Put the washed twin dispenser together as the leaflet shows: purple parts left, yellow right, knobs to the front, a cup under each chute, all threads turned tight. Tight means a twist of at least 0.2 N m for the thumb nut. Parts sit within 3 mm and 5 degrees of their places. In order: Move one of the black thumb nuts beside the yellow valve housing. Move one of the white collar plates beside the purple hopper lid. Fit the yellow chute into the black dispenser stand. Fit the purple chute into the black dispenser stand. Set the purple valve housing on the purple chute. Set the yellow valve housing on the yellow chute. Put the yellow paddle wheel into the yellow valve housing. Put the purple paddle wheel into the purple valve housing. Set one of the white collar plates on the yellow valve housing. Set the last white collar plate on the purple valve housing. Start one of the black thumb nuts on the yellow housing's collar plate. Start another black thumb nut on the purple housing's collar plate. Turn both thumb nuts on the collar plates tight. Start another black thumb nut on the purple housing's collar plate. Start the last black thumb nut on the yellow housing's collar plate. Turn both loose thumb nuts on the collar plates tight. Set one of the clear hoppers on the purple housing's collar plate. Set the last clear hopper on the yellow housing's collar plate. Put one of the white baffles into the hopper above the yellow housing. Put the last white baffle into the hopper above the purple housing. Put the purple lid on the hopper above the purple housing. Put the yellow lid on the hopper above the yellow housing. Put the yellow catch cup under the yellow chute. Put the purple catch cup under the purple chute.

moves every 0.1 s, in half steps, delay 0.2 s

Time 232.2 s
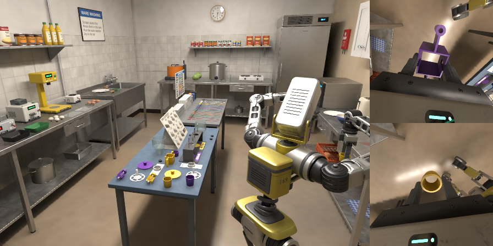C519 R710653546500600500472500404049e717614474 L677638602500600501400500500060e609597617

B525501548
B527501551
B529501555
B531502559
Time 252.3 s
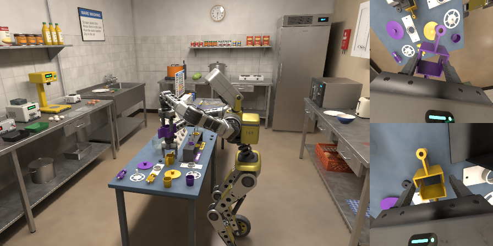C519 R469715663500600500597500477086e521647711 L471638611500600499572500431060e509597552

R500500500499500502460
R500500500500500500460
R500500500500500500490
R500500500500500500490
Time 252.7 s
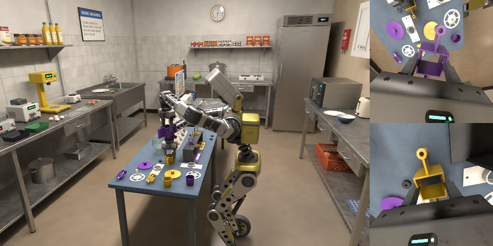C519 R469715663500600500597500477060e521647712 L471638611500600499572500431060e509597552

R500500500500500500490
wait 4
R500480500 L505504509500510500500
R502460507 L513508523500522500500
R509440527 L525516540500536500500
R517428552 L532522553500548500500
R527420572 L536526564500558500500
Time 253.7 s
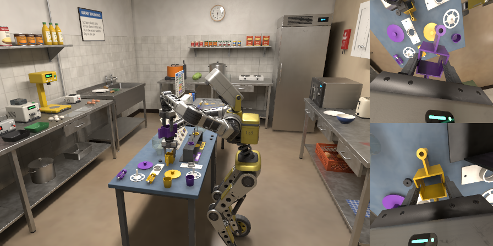C519 R469709664500600500597500477060e521643716 L472639614500600499564500423060e508598554

R536422587 L538526568501562498500e480502538
R541424594 L538524568501566498500e481500544
R545428594 L536524567501568498500e480504545
R548430594 L533522565500568500500e480506548
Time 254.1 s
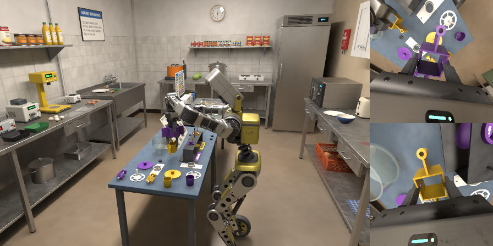C519 R477690684499600499597501477060e529635734 L481646630500600500517500401060e503598562

R552434595 L533522565500568500500e481508549
R558438594 L533520565501568498500e483510553
R562442595 L533520565501568498500
R566446593 L533518565502570501500
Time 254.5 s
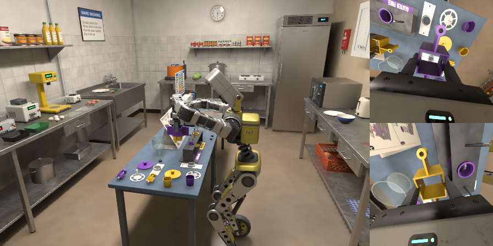C519 R486677702499600499597501477060e543629751 L488650643500600499471499404060e499600573

R572450593502500497500 L533518565502570501500
R577456589 L532518566500568500500
R581464585 L532518566500568500500e496510566
R580476573 L533518567501568498500e501510567
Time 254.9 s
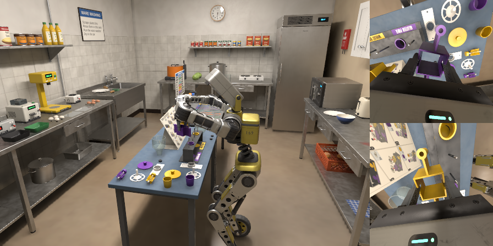C519 R501666722500600500597500477060e563626763 L495654657500600500427500432060e496604587

R574490558 L532516569501568498500
R554504538 L531518570502566501500
R534514522 L532518569502562501500
R515510510 L529516564502554501500
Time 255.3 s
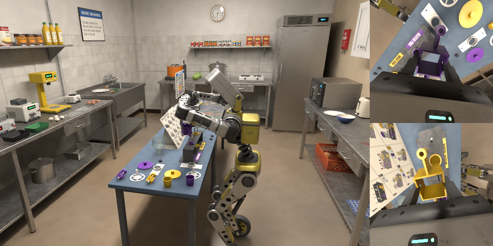C519 R519662737500600500597500477060e581627768 L503659674500600500401500483060e497607603

L523516554500544500500
L516516538500532500500
L510512523501522498500
L505506509503512500500
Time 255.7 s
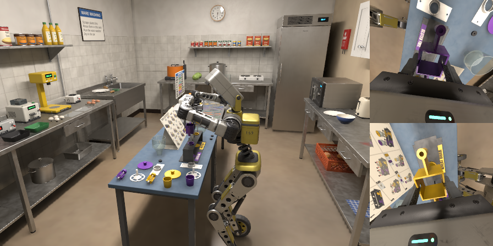C519 R521663738500600501597500477060e583628768 L508662685500600499401500515060e499611615

hold
hold
hold
R500500500
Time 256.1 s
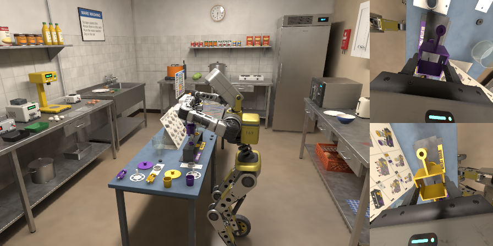C519 R521663738500600501597500477060e583628768 L509663687500600500403500523060e500612616

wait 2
R500510500 L499508502e502496501
R502520501 L497518500
R502524501 L498524499
R501524498 L498526499
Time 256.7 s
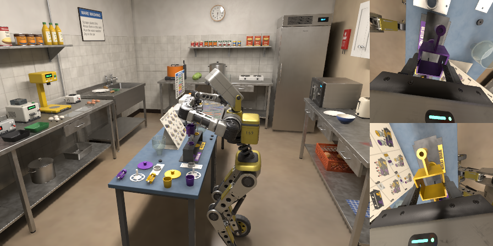C519 R521665738500600501597500477060e583629768 L508665687500600500403500523060e500612616

R500526500 L500526500
R500526500 L500524500
R500516500 L500516500
hold
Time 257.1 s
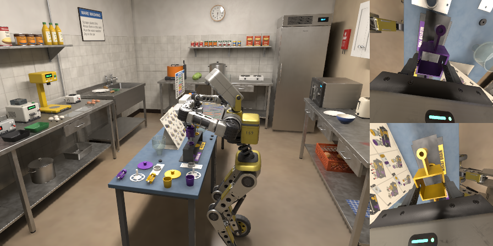C519 R521671738500600500597500477060e585630768 L508671687500600500403500523060e499615616

hold
hold
R500518500 L500516500
R500536500 L500536500
R500550500 L500550500
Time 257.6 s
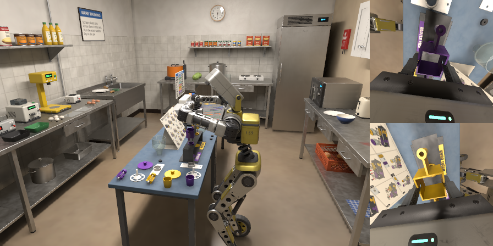C519 R521672738500600500597500477060e585631769 L508672687500600500403500523060e498616616

R500554500 L500554500
R500548500 L500548500e498520503
R500538500 L500538500e499514504
R500520500 L500522500e499510502
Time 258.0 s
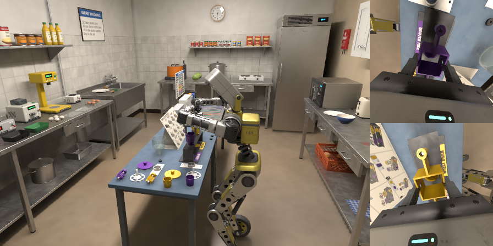C519 R521685738501600500597499477060e586633769 L508684687500600500403500523060e497621616

Le500502503
hold
hold
R500500500500500500516 L500500500500500500516
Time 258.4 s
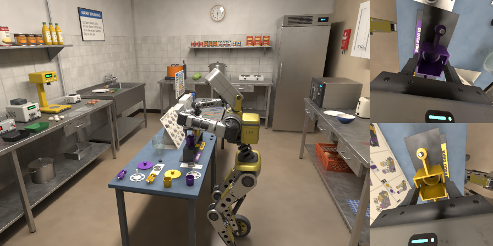C519 R521687738500600500597500477060e586634769 L508687687500600500403500523060e497622616

hold
hold
hold
R500490500 L500490500
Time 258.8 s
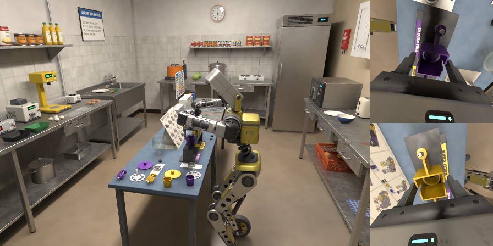C519 R521687738500600500597500477076e586634769 L508687687500600500403500523076e497622617

R500472500 L500470500
R501458498500496500500 L498454496
R500454497500490500500e496484499 L497444490500496500500e498488493
R496456486500478500500e486482499 L490448471500490500500e495468471
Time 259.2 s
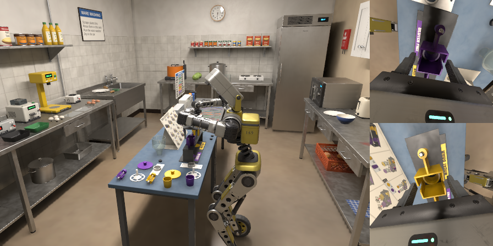C519 R521683738500600500597500477076e586633769 L508683687500600500403500523076e498620616

R488458467500462500500 L476462440500484500500
R483462448500448500500 L462478416500476500500
R478468431500440500500 L453494404498470499500
R474476423500436500500 L449506403498466499500
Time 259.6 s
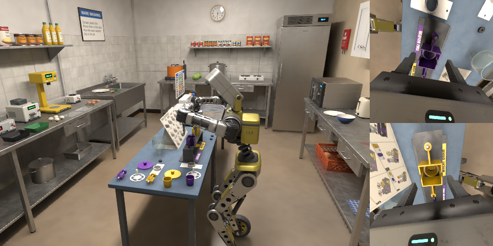C519 R519674733500600500600500499076e580629768 L505673678500600500401500514076e495614603

R475482419500436500500 L445514405500462500500e492502404
R476486417500436500504 L442520408500460500534e499500408
R479490417498436499500 L442524413497460500500
R479492417498438499500 L439528416497458500500
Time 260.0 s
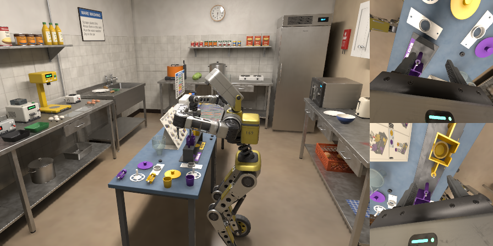C519 R514668717500600501589500546076e564627763 L493675657500600501401500486076e493615582

R479494417500438500500 L438530418500456500500
R479494417500436500500e430486453 L438532420500456500500
R480496415499436502500 L438534423500454500500
R483498415499438502500 L435536428499454502500
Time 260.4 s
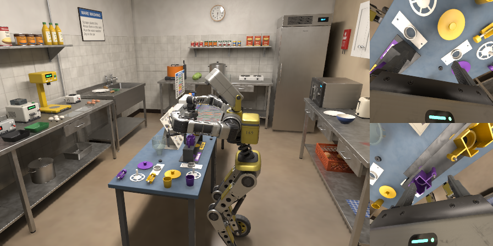C519 R509667698500600500557499582080e548625754 L480681638500600500411500455110e494619566

R486502415500438500500 L432538428499456502500e511512463
R486506415500436500500 L432542428500456500500
R489508414498436499500 L431542433500456500500
R492514417497438500500 L430546434500456500500
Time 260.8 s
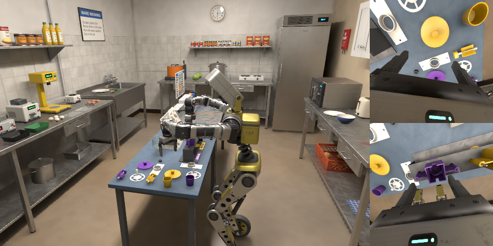C519 R506667679500600501512499599080e535624741 L465689622500600500431500427110e497623557

R496522418499438502500 L429548436499458502500
R501534422500436500500 L434546442499464502500
R505548430500438500500 L440542453499470502500
R509564443499442502500 L453536466500476500500
